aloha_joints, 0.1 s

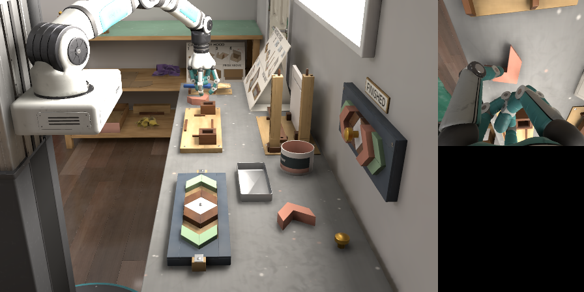R joints -63 67 51 0 62 122, 392 637 60, 0 0 -100, 52 -86 0, 54, tips 0 -35 147, -21 7 87, 21 28 146, -21 28 146, 15 5 111. Torso joints 717. Base. Camera 437 -1163 622, 1 91 -41, 100 -1 0
[-1.091, 1.162, 0.895, -0.005, 1.080, 2.121, 0.34, 0.000, -0.035, 0.147, -0.021, 0.007, 0.087, 0.021, 0.028, 0.146, -0.021, 0.028, 0.146, 0.015, 0.005, 0.111, 0.717, 0.000, 0.000, 0.000]

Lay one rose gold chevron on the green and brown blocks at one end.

[-1.091, 1.167, 0.893, -0.005, 1.077, 2.121, 0.34, 0.000, -0.035, 0.146, -0.020, 0.006, 0.094, 0.021, 0.029, 0.146, -0.021, 0.029, 0.146, 0.020, 0.007, 0.100, 0.717, 0.000, 0.000, 0.000]
